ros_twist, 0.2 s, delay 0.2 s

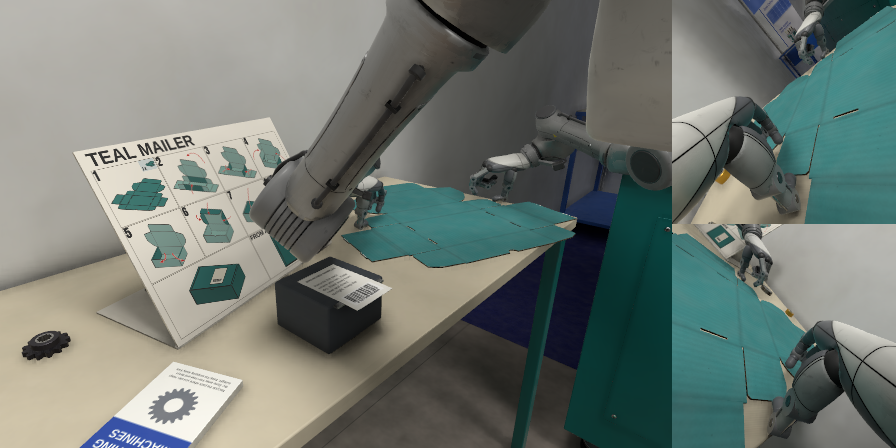R 690 -360 13, 24 26 -94, 47 82 34, 27, tips 15 21 122, 16 81 123, 6 47 80, -11 43 71. L 694 3 14, 23 -27 -93, -43 83 -35, 27, tips 15 -20 122, 17 -81 124, 6 -47 80, -11 -43 72. Base. Camera -145 513 372, 84 -41 -36, -44 -90 -1

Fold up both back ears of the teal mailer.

right_twist: {linear: {x: 0.003, y: 0.009, z: 0.001}, angular: {x: 0.01, y: -0.03, z: 0.00}}
right_gripper: {position: 0.019}
right_thumb: {thumb_x: 0.001, thumb_y: 0.006, thumb_z: -0.002}
right_index: {index_x: 0.000, index_y: 0.000, index_z: 0.000}
right_middle: {middle_x: 0.000, middle_y: 0.000, middle_z: 0.000}
right_ring: {ring_x: 0.000, ring_y: 0.000, ring_z: 0.000}
left_twist: {linear: {x: 0.001, y: -0.009, z: 0.001}, angular: {x: 0.00, y: 0.00, z: 0.00}}
left_gripper: {position: 0.018}
left_thumb: {thumb_x: 0.000, thumb_y: 0.000, thumb_z: 0.000}
left_index: {index_x: 0.000, index_y: 0.000, index_z: 0.000}
left_middle: {middle_x: 0.000, middle_y: 0.000, middle_z: 0.000}
left_ring: {ring_x: 0.000, ring_y: 0.000, ring_z: 0.000}
cmd_vel: {linear: {x: 0.000, y: 0.000}, angular: {z: 0.00}}
